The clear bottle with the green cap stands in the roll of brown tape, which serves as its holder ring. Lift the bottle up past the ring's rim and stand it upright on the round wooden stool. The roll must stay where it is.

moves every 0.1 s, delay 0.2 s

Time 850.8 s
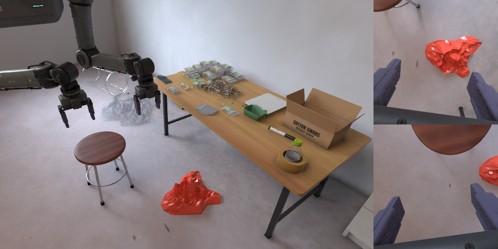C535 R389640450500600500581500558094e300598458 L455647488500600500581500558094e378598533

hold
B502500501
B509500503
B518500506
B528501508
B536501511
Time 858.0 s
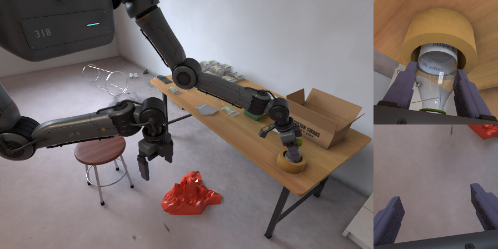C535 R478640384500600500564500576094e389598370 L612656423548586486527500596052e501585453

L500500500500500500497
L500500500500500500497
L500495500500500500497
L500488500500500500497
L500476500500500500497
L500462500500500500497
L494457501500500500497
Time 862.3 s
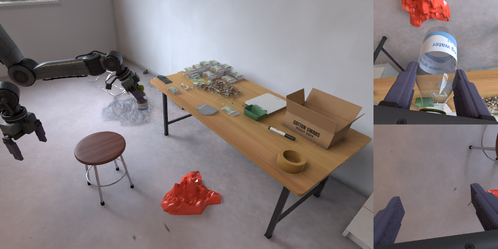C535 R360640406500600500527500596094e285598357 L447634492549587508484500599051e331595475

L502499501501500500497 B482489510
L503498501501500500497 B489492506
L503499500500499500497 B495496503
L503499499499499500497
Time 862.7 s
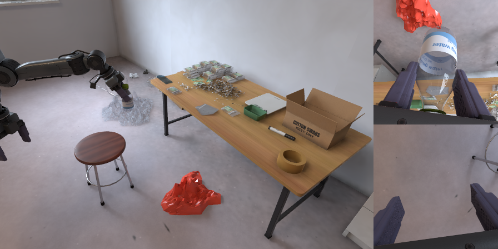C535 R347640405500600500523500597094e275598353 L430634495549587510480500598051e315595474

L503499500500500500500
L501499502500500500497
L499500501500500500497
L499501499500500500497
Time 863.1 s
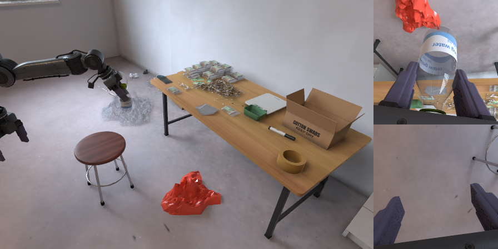C535 R347640405500600500522500597094e274598352 L429633495549587511479500598051e314595473

L500501499500500500497
L500500500500500500497
L500499501500500500497
L500500500500500500497
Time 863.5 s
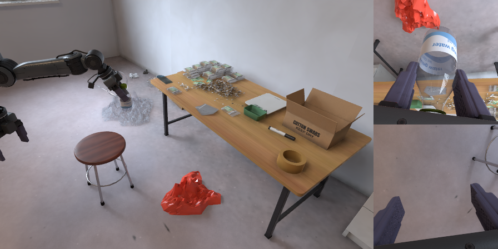C535 R346640405500600500522500597094e274598352 L429634495549587511479500598051e314595473

L499500500500500500497
L495504499500500500497
L488510498500500500497
L476520497500500500497
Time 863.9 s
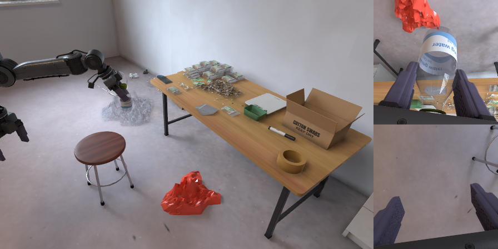C535 R346640405500600500522500597094e274598352 L429633495549587511479500598051e314595473

L465529496500499500497
L459535494500499500497
L458535494
L459535494
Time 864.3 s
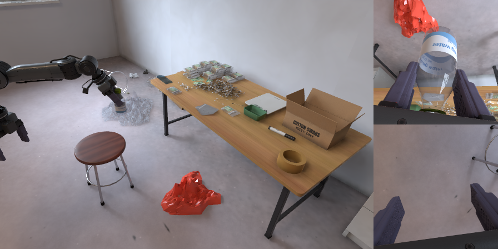C535 R347640405500600500522500597094e274598352 L419642494548587511478500598051e303598472

L460534495500499500497
L459535495500499500497
L459536494
L464539495500500500497
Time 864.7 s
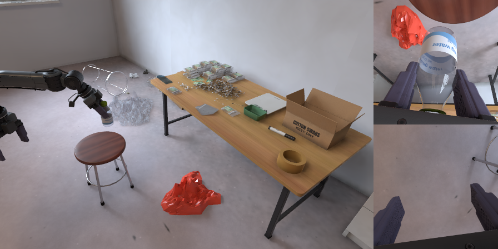C535 R346640405500600500522500597094e274598352 L401657491549587512477500597051e286599469

L470543496500499500497
L479543497500499500497
L488540498
L495532499
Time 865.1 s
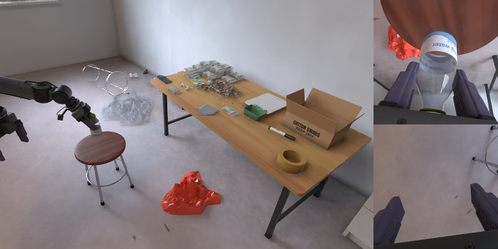C535 R346640405500600500522500597094e274598352 L385675489548587512476500597051e274597467

L499523500500500500497
L500514500500500500497
L500508500500500500497
L500504500500500500497
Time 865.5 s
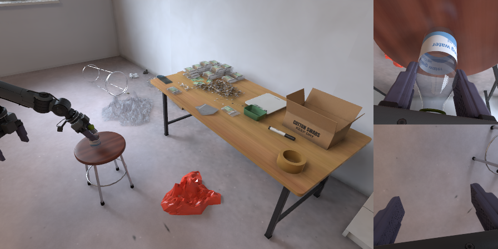C535 R346640405500600500522500597094e274598352 L381689488549587512476500597051e277598467

hold
hold
L500500500500500500500
hold
hold
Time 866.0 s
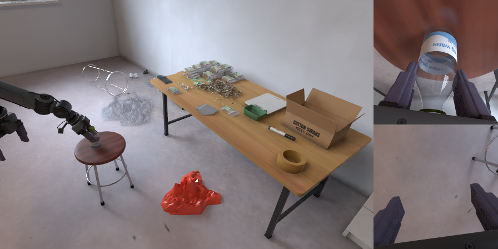C535 R346640405500600500522500597094e274598352 L381691488549586512476500597051e277598468

hold
L500500500500500500519
hold
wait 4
L500499499500500500524
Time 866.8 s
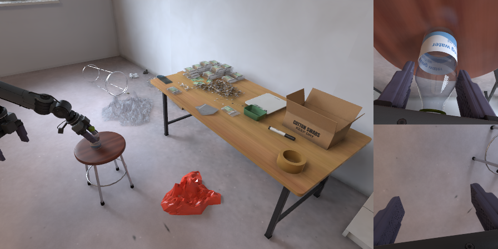C535 R346640405500600500522500597094e274598352 L381691488549586512476500597067e277598468

L497495499
L492489498
L484477497
L479466496
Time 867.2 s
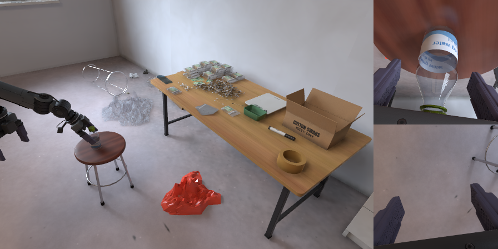C535 R347640405500600500522500597094e274598352 L381689488549586512476500597094e276598467

L476461495
L476460495
L478462495
L481466495
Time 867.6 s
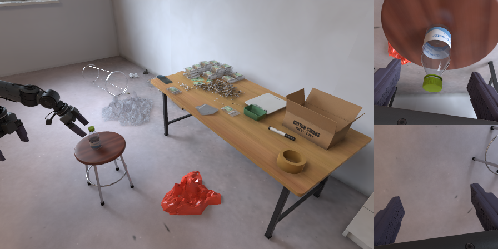C535 R346640405500600500522500597094e274598352 L371674486549586512476500597094e263595465

L486475497
L491485498
L497493499
L500498500
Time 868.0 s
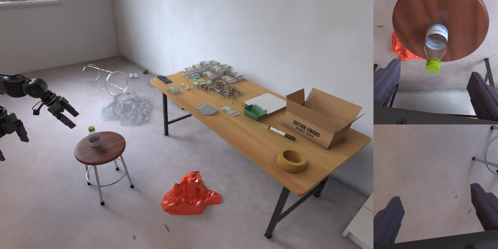C535 R346640405500600500522500597094e274598352 L364661484549586512476500597094e251590463

hold
hold
hold
hold
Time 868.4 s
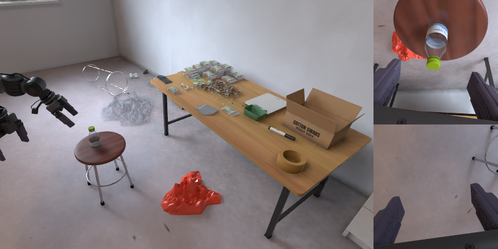C535 R346640405500600500522500597094e274598352 L363660484549586512476500597094e250589462

hold
hold
hold
hold
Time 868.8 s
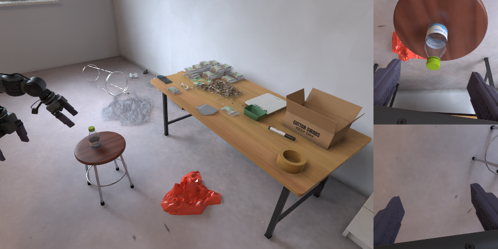C535 R346640405500600500522500597094e274598352 L363660484549586512476500597094e250589462

hold
hold
hold
hold
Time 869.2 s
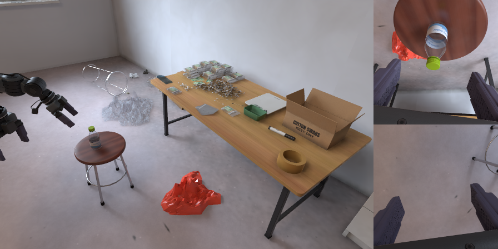C535 R346640405500600500522500597094e274598352 L363660484549586512476500597094e250589462

done
